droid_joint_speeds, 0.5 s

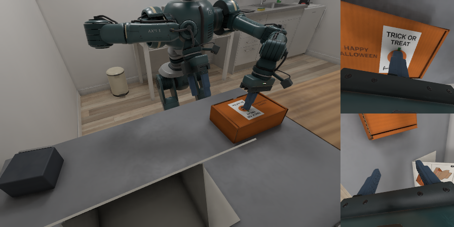R joints 106 55 -99 123 73 -78 -20, 471 -203 164, 48 0 -88, 88 0 48, 81. L joints 81 7 -76 65 83 -87 55, 542 -31 89, 1 -21 -98, -2 -98 21, 0. Torso joints 377. Base. Camera 903 -503 489, -72 30 -63, 42 91 -5

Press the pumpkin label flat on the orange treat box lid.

[0.10, 0.10, 0.01, -0.53, 0.54, -0.22, -0.71, 0.18, 0.02, 0.07, 0.03, 0.21, 0.01, -0.06, 0.14, 1.00, 0.001, 0.000, 0.000, 0.000]
